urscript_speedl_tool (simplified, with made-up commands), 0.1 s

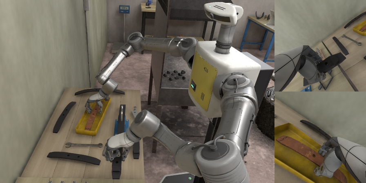R -240 900 1207, 0 100 0, -99 0 13, 51, tips 13 17 134, 24 84 136, 6 84 135, -12 84 132. L -50 726 660, 0 100 0, 100 0 2, 31, tips 14 -25 134, 25 -72 135, 7 -72 135, -11 -46 60. Base. Camera 939, 3 52 86, 100 -5 0

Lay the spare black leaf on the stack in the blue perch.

right: speedl(in_tool([0.000, 0.000, 0.000, 0.00, 0.00, 0.00]), a=5)
right: rq_move(131)
right: set_thumb([0.000, 0.000, 0.000])
right: set_index([0.000, 0.000, 0.000])
right: set_middle([0.000, 0.000, 0.000])
right: set_ring([0.000, 0.000, 0.000])
left: speedl(in_tool([0.000, 0.000, 0.000, 0.00, 0.00, 0.00]), a=5)
left: rq_move(216)
left: set_thumb([0.000, 0.000, 0.000])
left: set_index([0.000, 0.000, 0.000])
left: set_middle([0.000, 0.000, 0.000])
left: set_ring([0.000, 0.000, 0.000])
set_base([0.000, 0.000, 0.00])
